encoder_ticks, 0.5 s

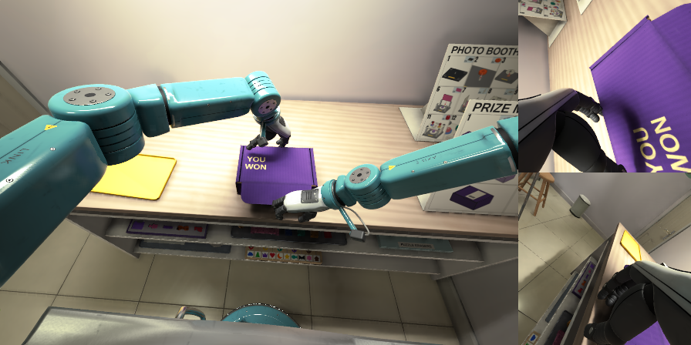R joints 102 30 -139 109 -4 -3 76, 397 -61 26, 7 11 -99, 9 99 12, 40, tips 15 19 125, 22 74 125, 4 74 125. L joints 87 7 -95 63 68 -59 -7, 597 20 83, 12 41 -91, -45 83 32, 92, tips 15 7 124, 22 -100 125, 4 -100 125. Torso joints 279. Base. Head 5 54. Camera 152 6 563, 58 5 -81, 8 -100 0
3211,2386,461,3292,2001,2015,2915,40,15,19,125,22,74,125,4,74,125,3035,2126,971,2763,2821,1373,1963,92,15,7,124,22,-100,125,4,-100,125,279,0,0,2048,2100,2666

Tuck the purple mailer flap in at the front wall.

3246,2338,424,3292,2032,1970,2936,40,15,19,125,22,74,125,0,75,125,3032,2128,971,2772,2832,1370,1946,88,15,8,125,26,-94,127,4,-100,125,279,0,0,2048,2099,2667
